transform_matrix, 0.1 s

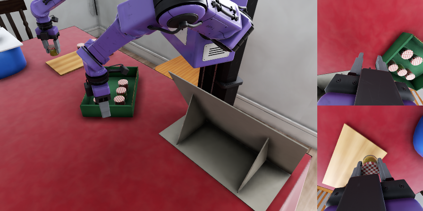R 620 -455 84, 0 0 -100, 93 -36 0, 45. L 452 146 121, 0 0 -100, 0 -100 0, 40. Base. Camera 481 763 649, -26 -71 -66, -94 35 0
right matrix: 0.362 0.932 0.003 0.620 0.932 -0.362 -0.002 -0.455 -0.001 0.003 -1.000 0.084; gripper: 0.045
left matrix: 1.000 0.000 0.000 0.452 0.000 -1.000 0.004 0.146 0.000 -0.004 -1.000 0.121; gripper: 0.040
base: 0.000 0.000 0.000

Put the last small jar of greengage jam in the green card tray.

right matrix: 0.362 0.932 -0.002 0.582 0.932 -0.362 0.000 -0.419 -0.001 -0.002 -1.000 0.109; gripper: 0.035
left matrix: 1.000 0.000 0.001 0.452 0.000 -1.000 0.003 0.147 0.001 -0.003 -1.000 0.121
